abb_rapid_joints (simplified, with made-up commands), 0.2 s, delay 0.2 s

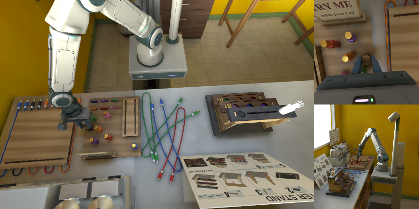R joints 41 33 -2 108 23 30 -62, 474 -332 66, 26 -1 -97, 1 -100 1, 27. Torso joints 501. Base. Camera 669 1 740, -40 3 -92, 6 100 1
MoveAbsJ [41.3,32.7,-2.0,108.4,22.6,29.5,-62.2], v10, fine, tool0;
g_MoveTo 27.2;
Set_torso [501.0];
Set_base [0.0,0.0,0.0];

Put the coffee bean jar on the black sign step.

MoveAbsJ [36.9,27.9,-4.5,105.7,19.6,36.4,-56.0], v300, fine, tool0;
g_MoveTo 0.0;
